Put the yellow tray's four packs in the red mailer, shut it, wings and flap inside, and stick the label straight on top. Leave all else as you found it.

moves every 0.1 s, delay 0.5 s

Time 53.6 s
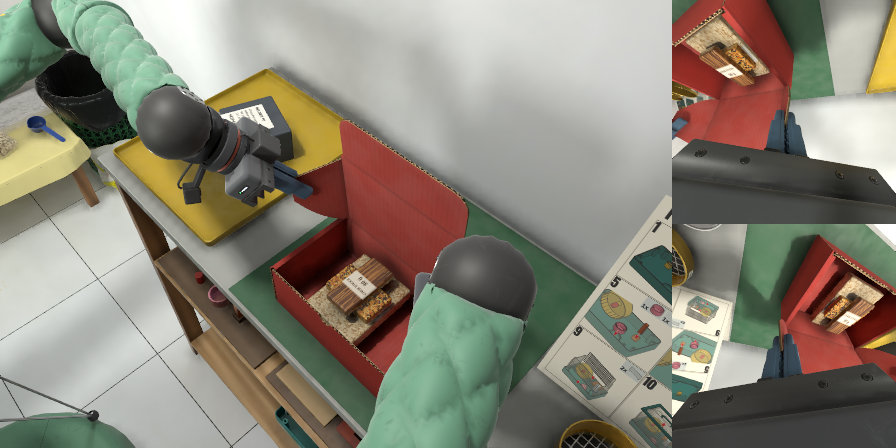C550 R538648340515590541402507520002e467614208 L490648390571569516484493598002e376628481

R490500505504517501500 L502501491499483497500
R490499505504518501500 L502501491499483497500e519493472
R490500504504517500500 L502501491499484496500e514477470
R491503501507512497500 L499504491502489493500e508470473
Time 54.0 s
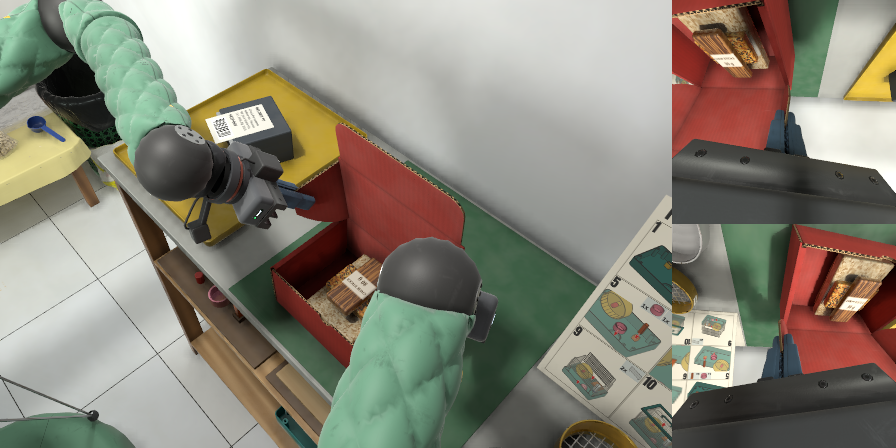C550 R533649341528587540413505550002e464615205 L491649386566565537454496589002e387623469

R490506498509507493500 L496507492506493490500e505471476
R491509495510502491500 L494509492509497489500e504477479
R492510494510500490500 L493510493510499489500e502474478
R493510495510500490500 L493511495510500490500e503478478
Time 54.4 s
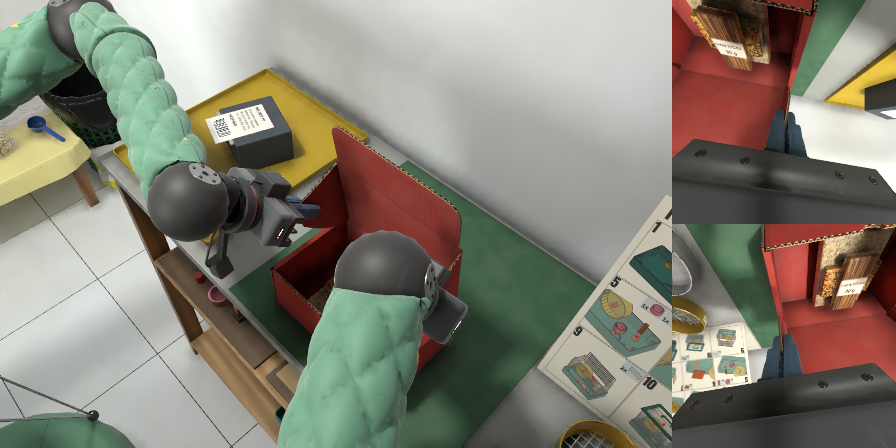C550 R530650343537585537428501569002e463612205 L492649383558563552434499575002e393621461

R493509497509499491500 L493510496509500491500e506490481
R494508498507499493500 L494509497507500492500e508500486
R495504499504500496500 L496505498504500495500
R496501500502500498500 L496502499503500498500
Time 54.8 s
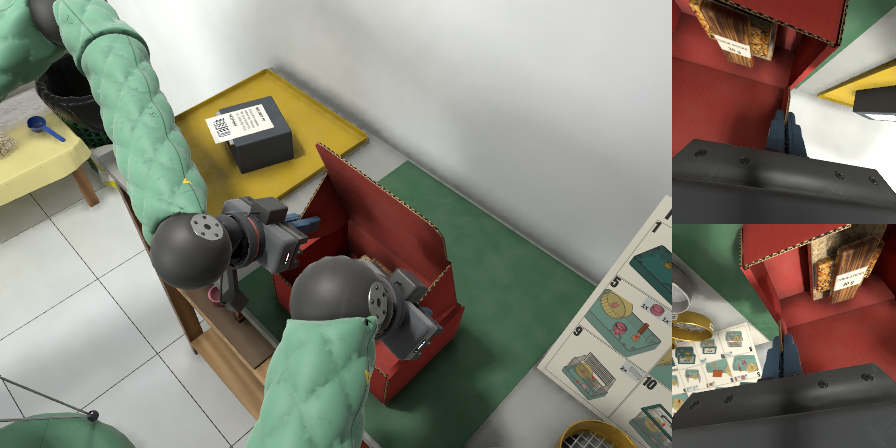C550 R527653342551573544437497578002e463635197 L491653379560547565426504567002e394603449

R496500500502499499500 L497502499502500498500
R497501499
R498500499500499500500
hold
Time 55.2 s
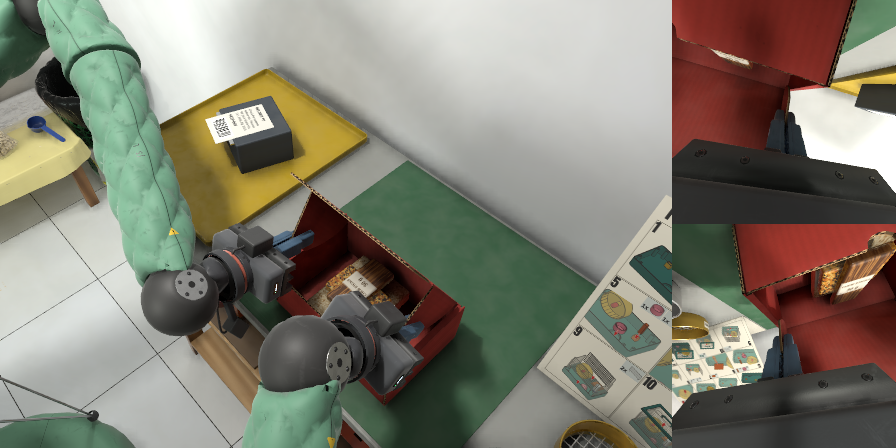C550 R525657340560561553437496577002e463661195 L490657377565531569426505567002e395600444

hold
R498498500500500501540
R498498500500500501540
R498498500500499501540
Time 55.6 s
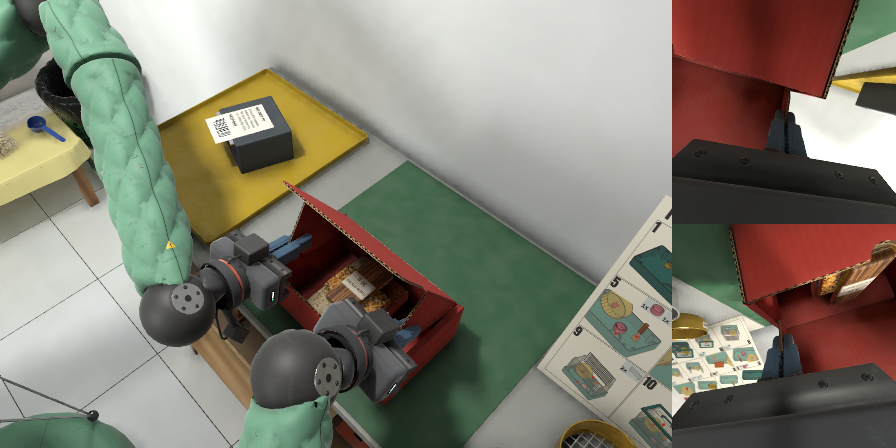C550 R524658340562557555436495577002e463670196 L489658377566526570426505567002e396599442

R498498500500499500540
R498498500500500500540
R499498500500500500538
hold
hold
